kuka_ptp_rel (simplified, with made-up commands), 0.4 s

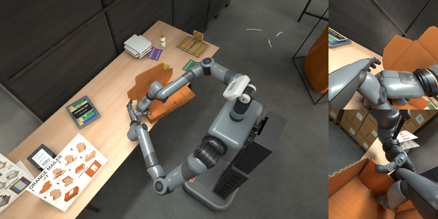R joints 69 37 -76 93 70 -41 -3, 600 77 933, 16 0 -99, 27 96 5, 11, tips 17 34 122, 25 62 124, 6 61 124, -14 60 121. L joints 20 47 -28 104 93 -25 36, 615 78 990, -1 -96 -28, -100 2 -2, 96, tips 18 35 108, 31 -127 109, 6 -128 110, -20 -127 107. Torso joints 686. Base. Camera 11 598 2237, 32 -40 -86, -82 -57 -4

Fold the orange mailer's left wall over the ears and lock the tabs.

R: PTP_REL {A1 -0.09, A2 -0.02, A3 -0.05, A4 0.00, A5 -0.11, A6 0.07, A7 0.03}
R: GRIP(0.0)
R: SET_thumb({thumb_x 0.5, thumb_y 4.2, thumb_z -1.9})
R: SET_index({index_x 0.0, index_y -2.9, index_z -1.0})
R: SET_middle({middle_x 0.0, middle_y -2.4, middle_z -0.7})
R: SET_ring({ring_x 0.1, ring_y -1.0, ring_z -0.1})
L: PTP_REL {A1 0.03, A2 -0.04, A3 -0.52, A4 0.35, A5 -0.93, A6 0.50, A7 0.86}
L: SET_thumb({thumb_x -1.0, thumb_y 0.3, thumb_z 0.2})
